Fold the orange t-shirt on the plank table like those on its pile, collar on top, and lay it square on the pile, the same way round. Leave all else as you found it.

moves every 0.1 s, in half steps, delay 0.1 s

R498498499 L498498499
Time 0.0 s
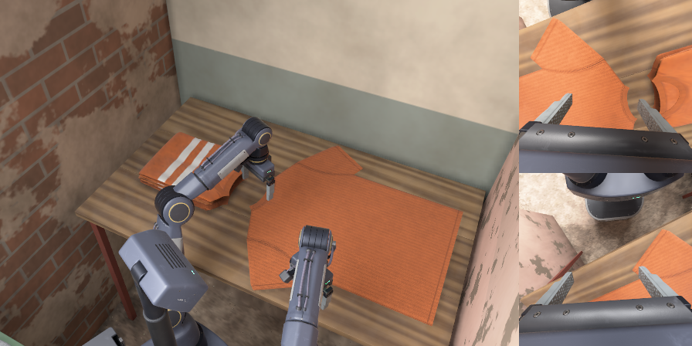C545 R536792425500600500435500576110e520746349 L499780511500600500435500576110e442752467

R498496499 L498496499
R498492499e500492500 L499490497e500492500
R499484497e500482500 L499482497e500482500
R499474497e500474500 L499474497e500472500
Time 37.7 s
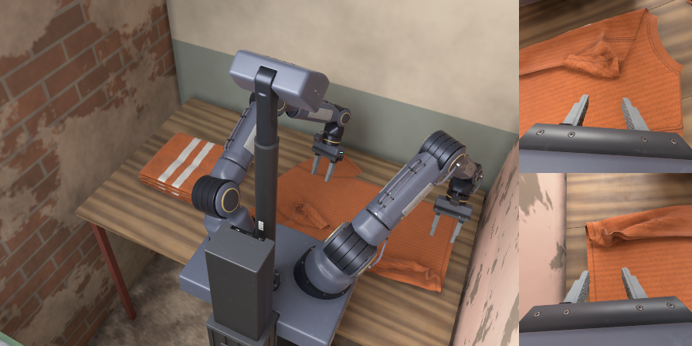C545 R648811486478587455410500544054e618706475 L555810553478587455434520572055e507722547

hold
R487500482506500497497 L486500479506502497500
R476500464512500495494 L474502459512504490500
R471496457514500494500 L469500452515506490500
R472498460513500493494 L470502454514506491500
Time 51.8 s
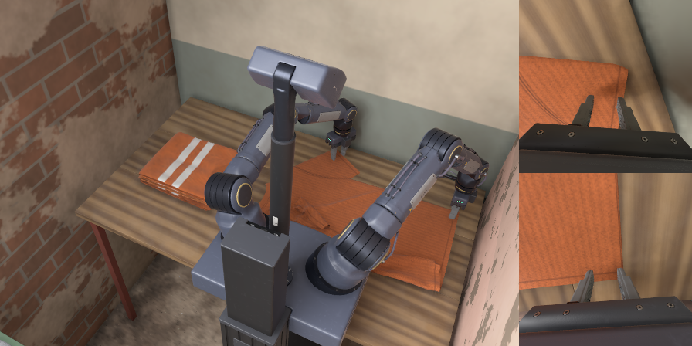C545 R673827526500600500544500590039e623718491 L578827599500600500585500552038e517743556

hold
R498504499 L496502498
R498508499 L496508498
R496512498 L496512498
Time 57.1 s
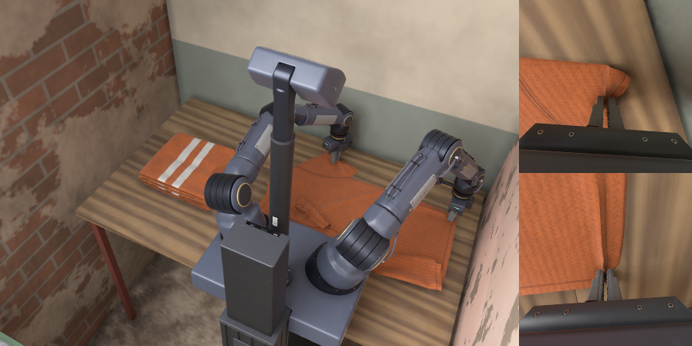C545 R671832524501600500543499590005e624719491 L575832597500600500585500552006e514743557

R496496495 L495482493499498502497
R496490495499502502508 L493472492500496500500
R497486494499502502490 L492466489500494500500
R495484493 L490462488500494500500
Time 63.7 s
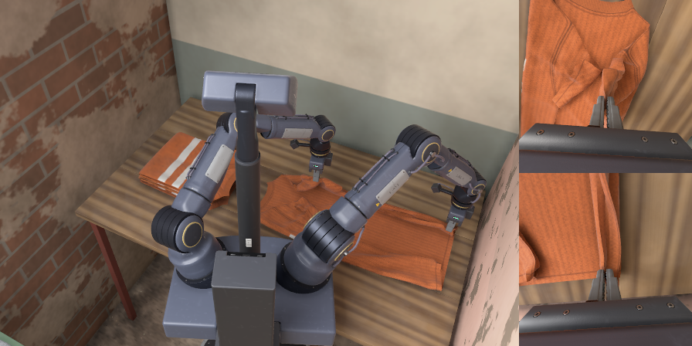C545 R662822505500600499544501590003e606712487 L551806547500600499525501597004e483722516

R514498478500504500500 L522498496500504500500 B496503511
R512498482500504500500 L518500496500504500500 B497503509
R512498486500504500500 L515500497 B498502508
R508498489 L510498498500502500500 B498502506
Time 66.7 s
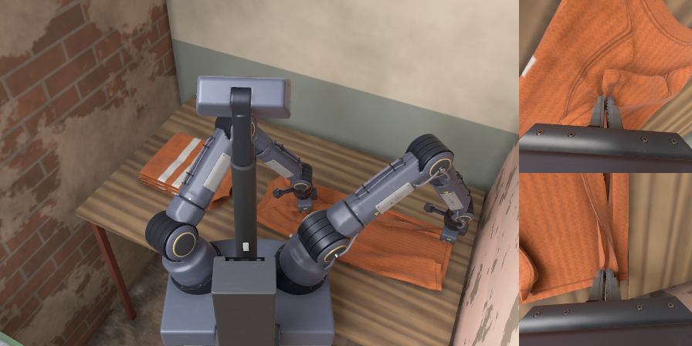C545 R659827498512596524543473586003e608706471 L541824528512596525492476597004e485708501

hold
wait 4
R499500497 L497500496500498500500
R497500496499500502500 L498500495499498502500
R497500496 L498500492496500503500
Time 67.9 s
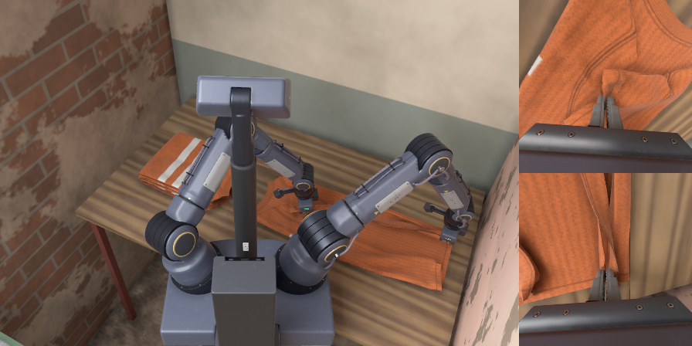C545 R659827498511597522543476587005e608707472 L542825526510597521492479598004e484709502

R495500493491500504507 L498500490491500504513
R495498493491500504500 L498500492492500502500
R495498488491500504517 L499500488492500502517
R493498487491500504500 L499500488491500504500
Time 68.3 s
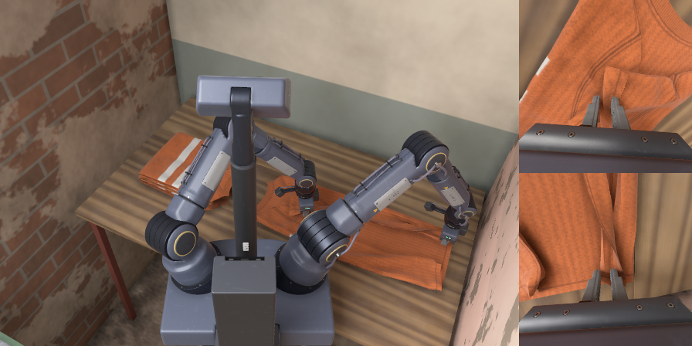C545 R658828497507599515543483588020e607708476 L541825525507599515492485599021e483711504

R493500487492500502500 L499500488491500504500
R492500485494500503500 L500500484494500503500
R488500480495500504500 L501500478496500503500
R486500475496500503500 L500500470496500503500
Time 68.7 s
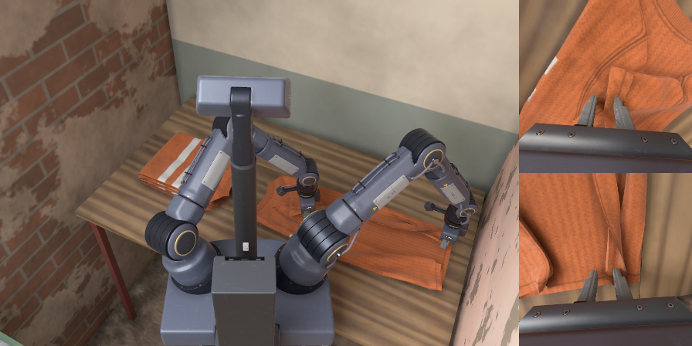C545 R657828494504599509544490589026e606708479 L542825522504599509493491599028e482714506

R485500469495500502500 L499500468494500503500
R483500468495500502500 L500502466
R482500470495500502500 L500502466495500502500
R486498470495500502500 L499500468495500502500
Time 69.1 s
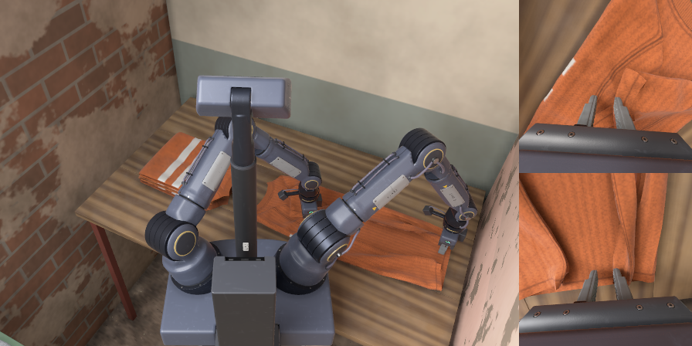C545 R654829489503600506544494590026e606707478 L542826517502600506493495600028e484713505

R488498476496500503500 L497500471496500503500
R490498481496498503500 L498500478496498503500
R492498489495496502504 L498496487495496502503
R491490500497492501500 L496490495497490501500
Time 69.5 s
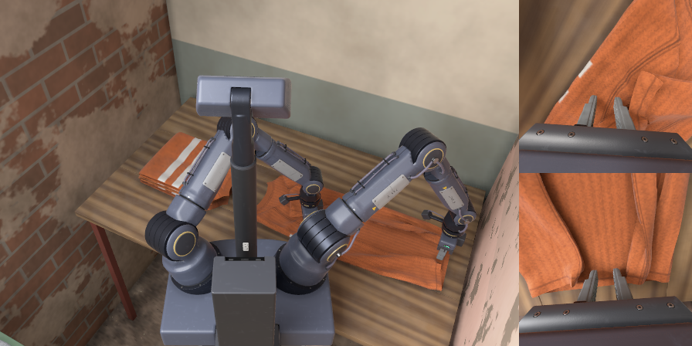C545 R651829483501600502544498590026e605706477 L542826510500600502492498600028e485713504

R486480504499486502508 L490482502500486500506
R481468506500484500500 L483470502500484500500e479482500
R476460512500484500506 L479460505500484500507
R472450519500484500500 L475450509500484500500
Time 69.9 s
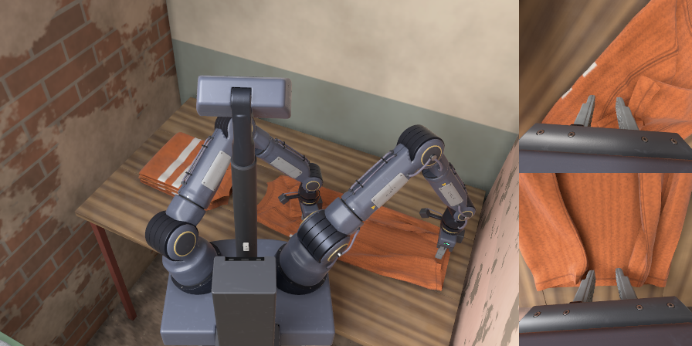C545 R649825484500600501535499594034e603703477 L540823510500600501483499599034e483711504

R471444521500484500504 L472442510500484500503
R469438524500484500500 L467438512500484500500
R468440526500484500500 L468440513500484500500
R480462516500490500500 L477462508
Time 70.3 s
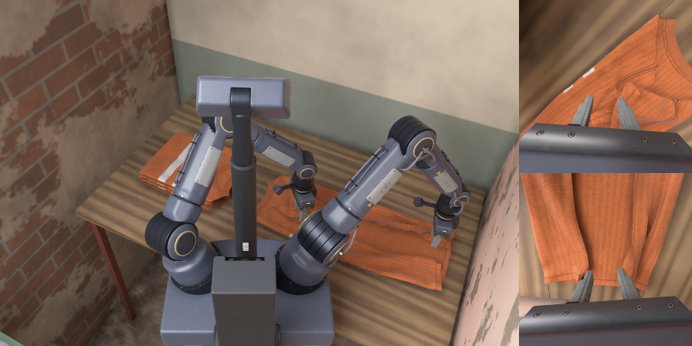C545 R643813489500600501523500597041e595694475 L535811512500600501471499596040e475702502

R494488503
hold
hold
R496498498
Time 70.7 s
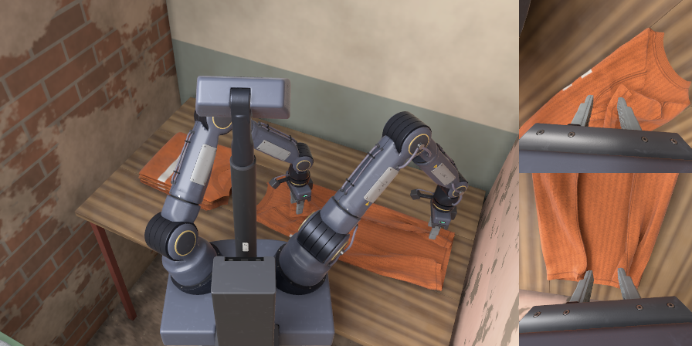C545 R641809491500600500519500598041e592691474 L532806514500600500467500594040e471699501

hold
R496498498
R496498500
hold
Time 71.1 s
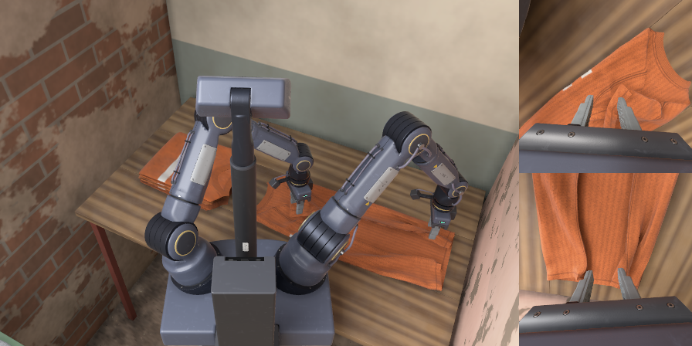C545 R641809491500600500519500598041e592691474 L532806514500600500467499595040e471699501

hold
hold
B504501498
B515503491
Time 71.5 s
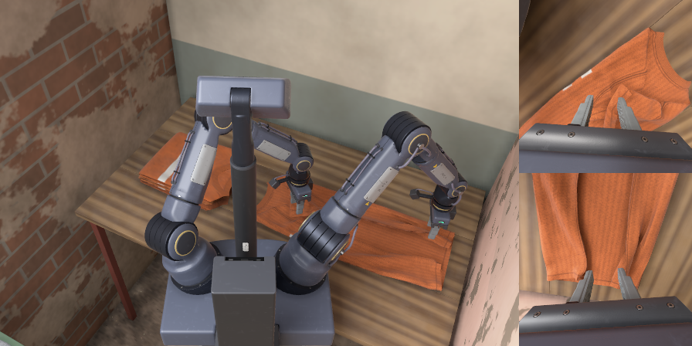C545 R640809491500600500519500598041e591691474 L532806514500600501467499595040e471699501

B526505484
B529506482
B519505489
hold
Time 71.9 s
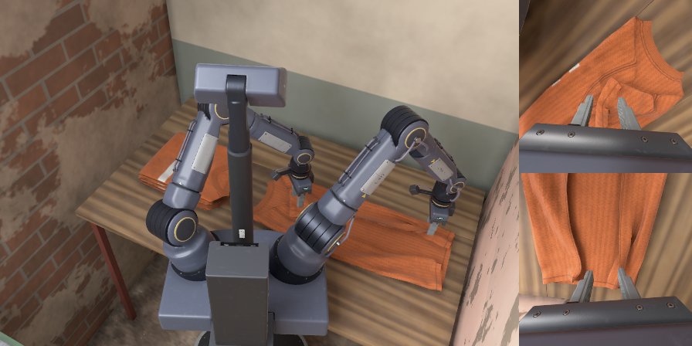C545 R641809496500600500523500597041e591691479 L533807523500600500472500596040e472699511

hold
hold
hold
hold
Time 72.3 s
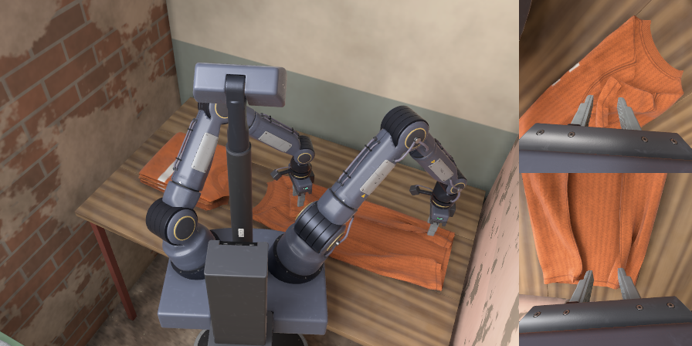C545 R641809494500600501524499597041e591691480 L534806522500600501472499596040e472699513

hold
hold
hold
R483490516498486499500 L493494496498486499500
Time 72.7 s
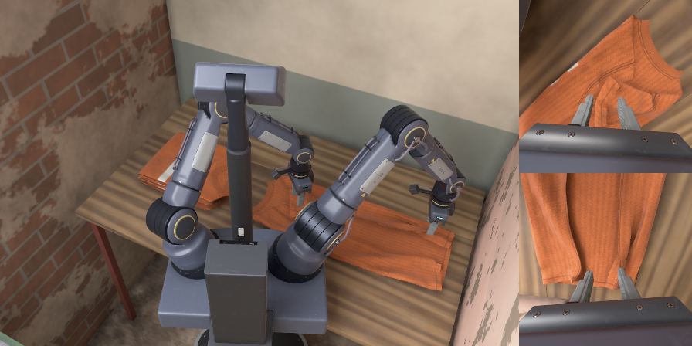C545 R641809495500600500524500597041e591691480 L533806523500600500472499596040e472699513

R468480535495472497500 L485488494495472497500
R461478543493466496500 L481486492493466496500
R461480543495466497500 L483488493495464497500
R462480541494468499500 L486488492494466499500
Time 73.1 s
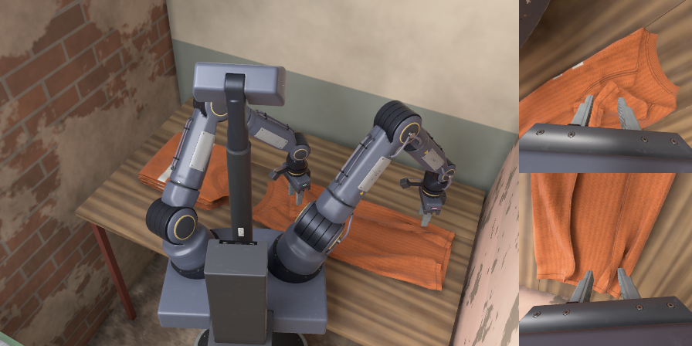C545 R634805503502600497504503600041e587688481 L531804522502600497453504588040e469697512

R463482539494468499500 L486490492494466499500
R460484540495466497500 L483490493495466497500
R460484537495466497500 L483492493495468497500
R460484537495468497500 L482492495493466496500
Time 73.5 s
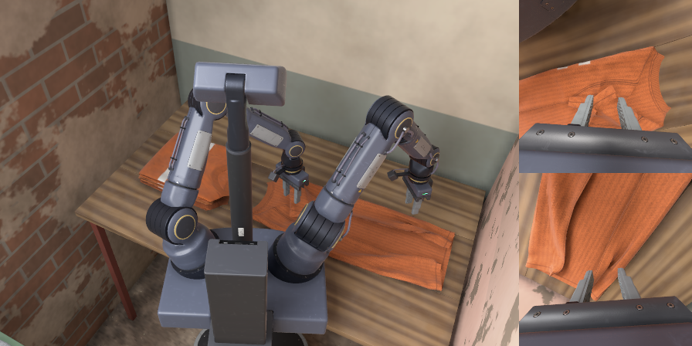C545 R627802511504600494481507598041e582686483 L528802521504600494434507575040e466694511

R460486537495468497500 L484492496493466496503
R460488537495468497500 L485494494494468499500
R459488535494468499503 L485496494494468499500
R457490534494468499500 L485494494495466497500
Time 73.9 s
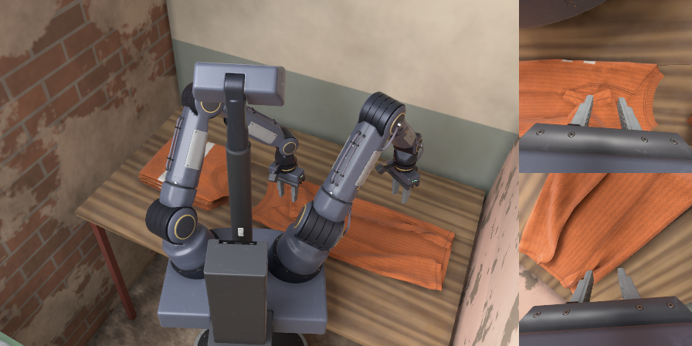C545 R618799521509599490455513589041e577684485 L525801520508599490416512553043e463692510

R456490536495466497500 L482494495495466497500
R457492534495466497500 L482496495495468497500
R455492533495468497500 L484496496495466497500
R454492532495468497500 L484498496494466499500
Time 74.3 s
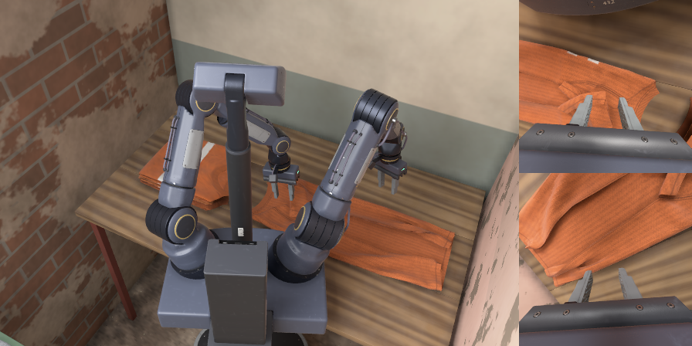C545 R610798528513599489437517576044e574683487 L522800519513599489406516532043e459689508

R454494530495468497500 L485498499495466497500
R454494530494466499500 L483498498493466496500
R454494527494468499500 L484498496493468496500
R452496526495468497500 L485498499495468497500
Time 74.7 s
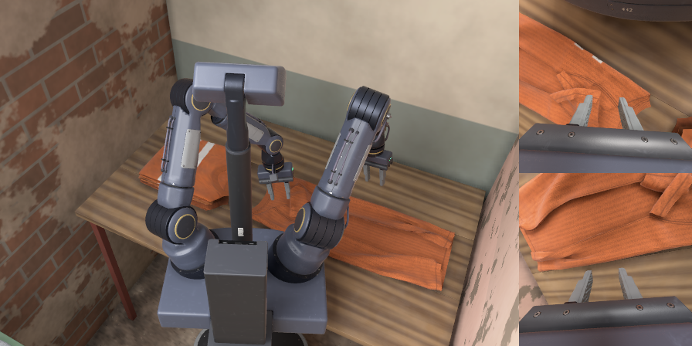C545 R599796536518598488419521554044e570683490 L518800519518598488402519502043e456687506

R449498527495466497500 L485498499494466499500
R450498526492468498500 L483498498492468498500
R449496523490468497500 L483498498493470496500
R445498523486470497500 L484500500489476494500
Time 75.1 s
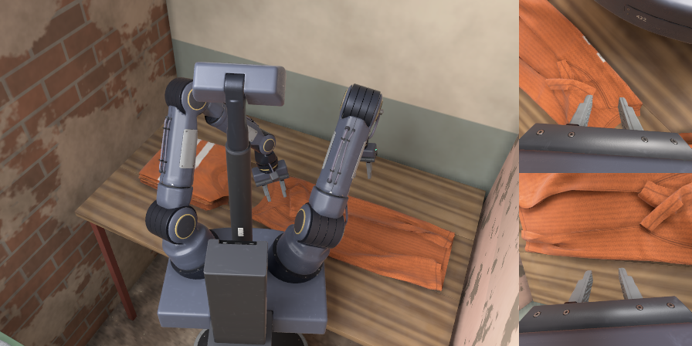C545 R588796542523597487409526531044e565684494 L515800519523597488405520477043e454686505

R441500525483470498500 L482502500487480495500
R440504527481472497500 L481504501485482494500
R438504526481472497500 L482504500485482494500
R434506526481472497500 L479506500485482494500
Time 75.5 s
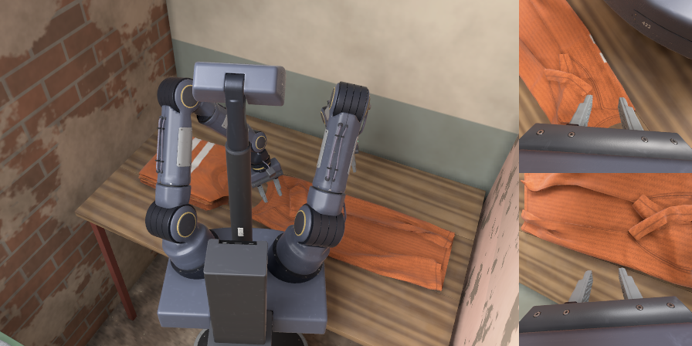C545 R575797548529594481405530506044e559687501 L512801520529594482411520460043e448687507

R434508526481472497500 L479508500486482492500
R433510528480472499500 L479508500486482492500
R433510528482474500500 L480510503487482495500
R431512527481472497500 L480512503485482494500
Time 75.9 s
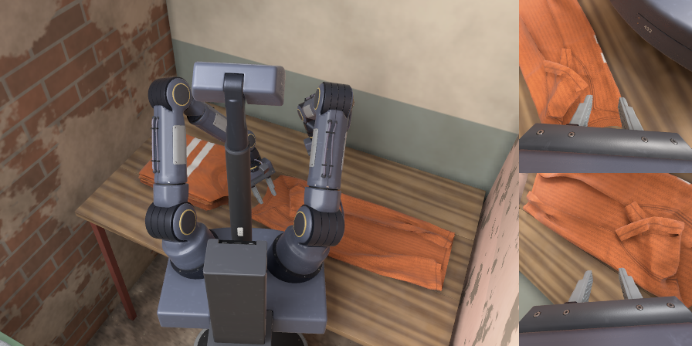C545 R563799553534590475406531484044e551693510 L508802520536590477417520447043e441689511

R434512526481472497500 L481512501486482492500
R434514526481470497500 L479512500486482492500e461524522
R439514524483472498500 L481512501485482494503e464526521
R442516524481472497500 L483514502485482494500e466526521
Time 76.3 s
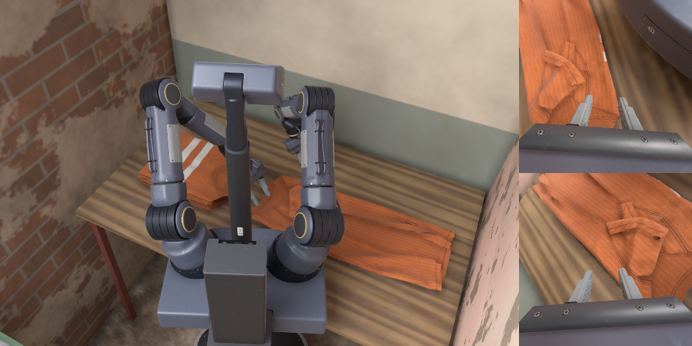C545 R547802560543585470414528457044e541701519 L503805521545585472428516433043e434694515

R446516521481472497500 L486516501487482495500e470526518
R449516518480472499500 L488516501487482495500e471526516
R452518518480472499503 L488514501485480494500e468528517
R462518516481472497500 L488514501486482492500e468530517
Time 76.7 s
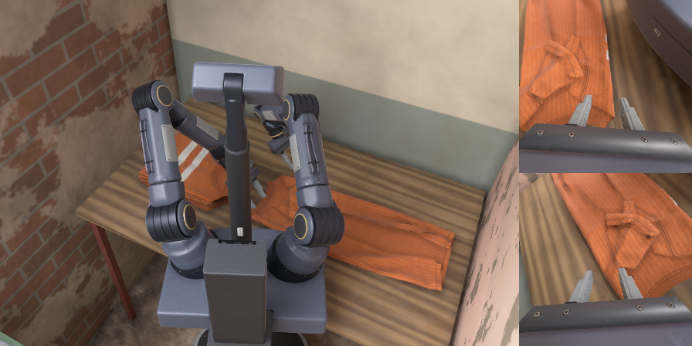C545 R536805565551580468425523438044e531712525 L500809522551581470437512423046e427699519

R466518513481470497500 L491516500486482492500
R474518511483472498500 L496516500485482494500
R481518506483474498500 L496516500487482495500
R486518504485480499500 L498516499491488495500
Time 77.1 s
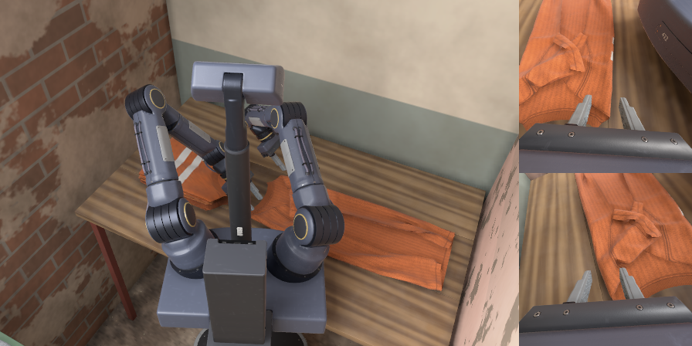C545 R528810569560573469442513419047e523722528 L498813522560574469450504413046e421706522

R490520502489488499500 L501518498493494496500
R493524501492492498500 L503518499496498495500
R493526501494492499500 L502520496497498496500
R495528502493492501500 L500522496497498496500
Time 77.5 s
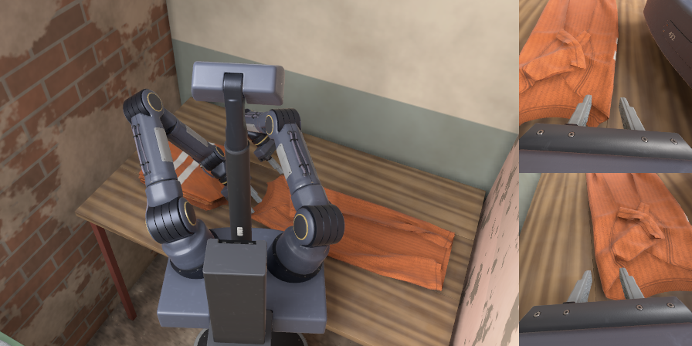C545 R525815569564570468451506413047e519730530 L498817522564570469455502411046e417712525

R496528500491494500500 L501522498496498498500
R498530499492494498500 L503524499496498498500
R498528499494494499500 L504522497497498496500
R501518498 L502514496
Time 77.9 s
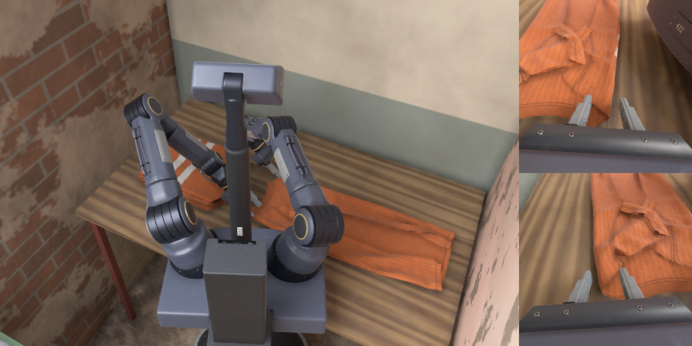C545 R524822570566567467455501411047e516737531 L498822522566568468456500410046e416718528

hold
R501498498500500500500
hold
hold
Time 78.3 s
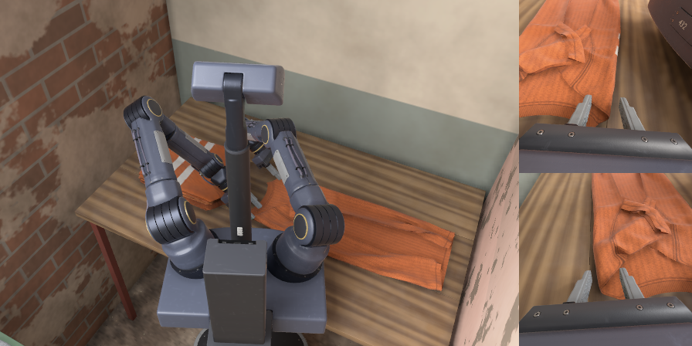C545 R524823570567567467456500410047e516740532 L498823522567567468456500410046e415721529

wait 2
R504498497 L504498497
R506500497
R506500497
hold
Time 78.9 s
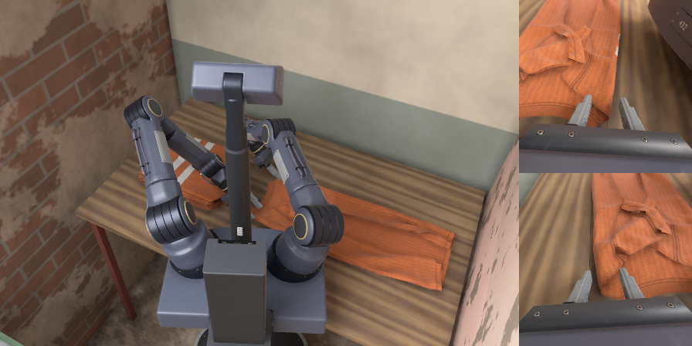C545 R524823570567567467456500410047e516740532 L499823522567567468456500410046e415721529

hold
R501504498 L501506498
R501512498 L503514499
R498518499 L503518499
R498518499 L501518498
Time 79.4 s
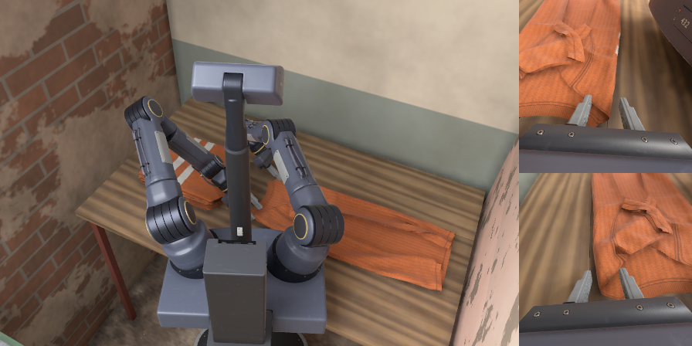C545 R525825570567567467456500410047e516741532 L499825522567567468456500410046e415722530

R499516497 L501518498
R500512500 L503514499500502500500
R501508498 L502508496
L501502498
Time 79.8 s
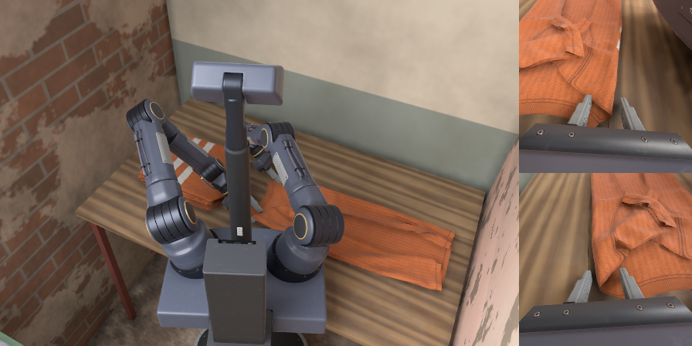C545 R524829570567567467456500410047e515745532 L499829522567567467456500410046e416726531

hold
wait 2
R501500498
R501502498 L501502498
R501504498
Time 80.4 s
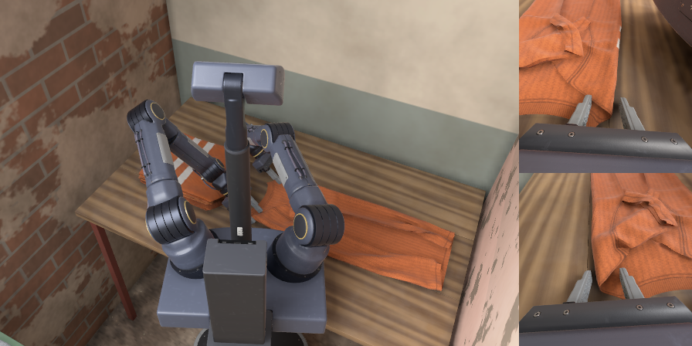C545 R524829570567567467456500410047e515745532 L499829522567567467456500410046e416726532

R501504498 L501502498
R501502498 L501502498
R501502498 L501504498
hold
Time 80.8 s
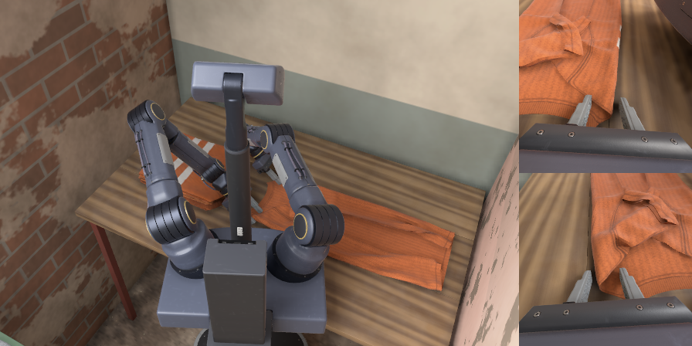C545 R524830570567567467456500410047e515746532 L499830522567567467456500410046e416727532

R501504498
hold
R501502498
hold
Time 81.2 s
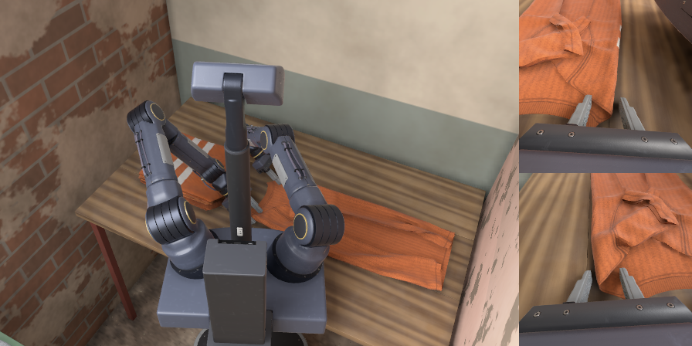C545 R524830570567567467456500410047e515747532 L499830522567567467456500410046e416727532

R502502496502500501494 L501504498499500502495
R500504496 L503502499
R500502496502500501489 L502502501499498502490
R499502493 L504502502
R499502493500500500485 L504502502500500500493
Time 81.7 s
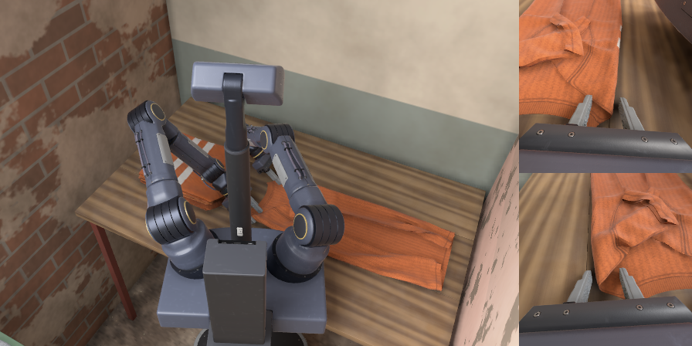C545 R524830570567567467456500410046e515746532 L499830522567567467456500410038e416727532

R498502495
R498502495502500501494 L502502501499500502494
R499502493 L504502502
R500504496502500501495 L504502500499500502495
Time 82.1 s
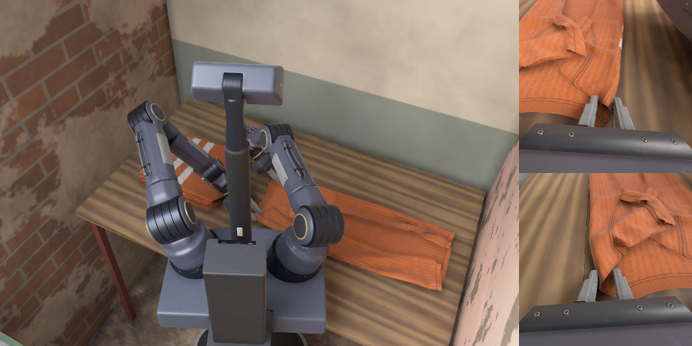C545 R523830569567567467456500410026e515745532 L499830523567566467456500410026e416727532

R498502495 L504504502
R498502495502500501495 L502502501500500500495
R499504493 L502502501
R501502494500500500495 L503504499501500503495
